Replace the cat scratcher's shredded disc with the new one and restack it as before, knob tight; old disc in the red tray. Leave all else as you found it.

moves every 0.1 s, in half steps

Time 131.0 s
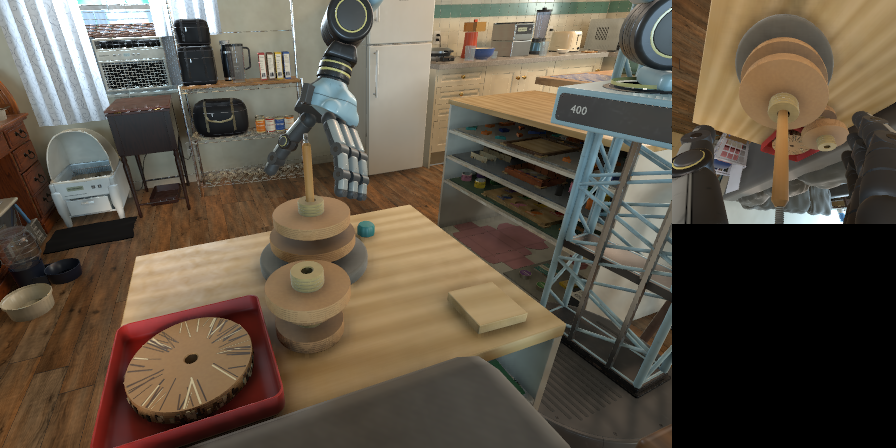C528 R485558412473590466579500438152t500397670i530597674m500597674r470596674e576414477

R501424438
R502460413t500502501
R503502390e478506439
R504530378e458526444
R503550374e445542446
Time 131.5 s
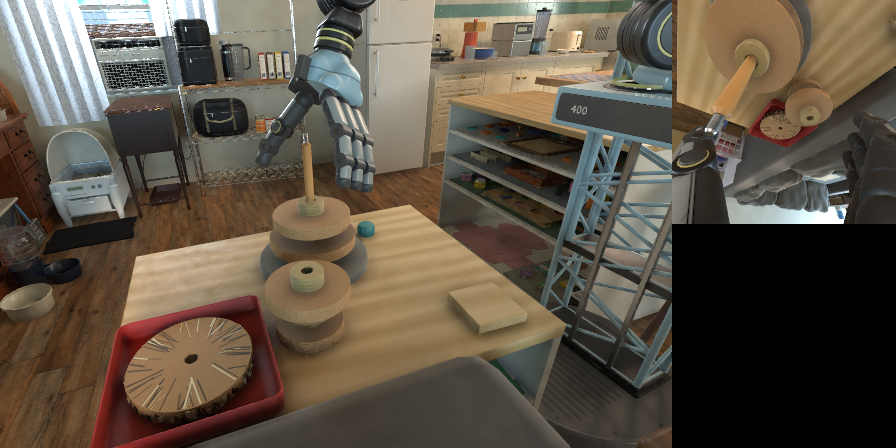C528 R485550390474590466579500438152t500400672i530597674m500597674r470597674e576411464

R504560378e442548441
R503572395e445548430
R504580416e453544424
R503574447e466538438
R501558475e476528460
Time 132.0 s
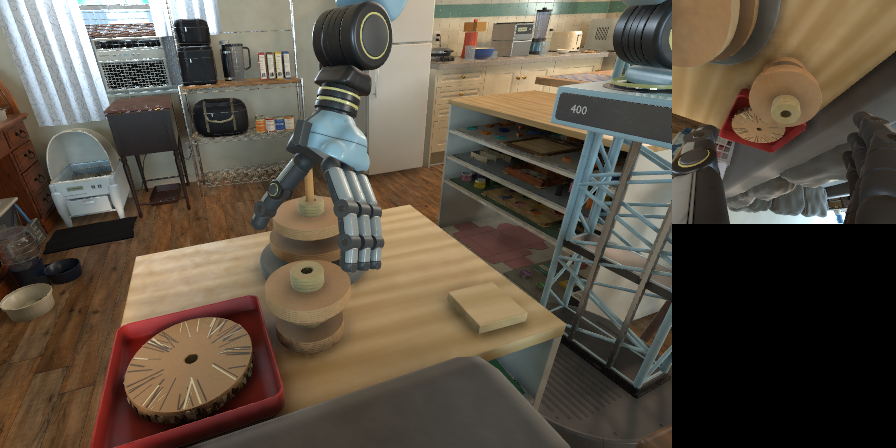C528 R486568366474590465579499439152t500400672i530597674m500597674r470597674e563423448

R501534496e487516482
Re495506494
R500502500
hold
hold
hold
